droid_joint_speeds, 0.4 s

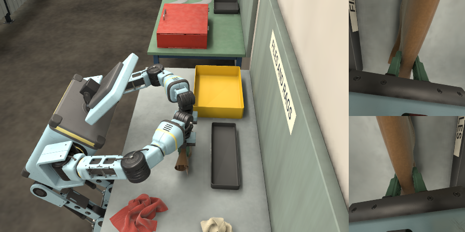R joints 141 16 -95 79 105 -93 -27, 564 -57 73, 1 -1 -100, 100 0 1, 25. L joints 137 22 -90 83 101 -96 -29, 565 96 71, 0 0 -100, -100 0 0, 25. Torso joints 296. Base. Camera 650 -1172 1276, -8 75 -65, 100 9 -3

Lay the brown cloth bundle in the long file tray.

[0.00, 0.00, 0.00, 0.00, 0.00, 0.00, 0.00, 0.82, 0.00, 0.00, 0.00, 0.00, 0.00, 0.00, 0.00, 0.81, 0.000, 0.015, 0.000, 0.000]
